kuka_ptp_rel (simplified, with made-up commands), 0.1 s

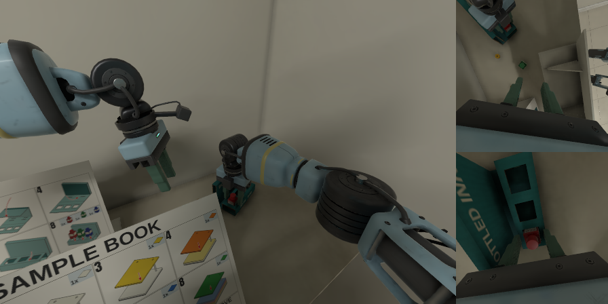R joints 110 1 -90 43 -93 87 -103, 637 -47 49, 0 0 -100, -59 -81 0, 46. L joints 142 33 -102 95 -61 82 -31, 500 117 256, 0 -21 -98, -100 1 -1, 38. Torso joints 429. Base. Head -3 30. Camera 192 -5 503, 86 -4 -51, -5 -100 0

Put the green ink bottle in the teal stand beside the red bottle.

R: PTP_REL {A1 0.70, A2 0.20, A3 0.23, A4 0.45, A5 0.29, A6 0.69, A7 0.23}
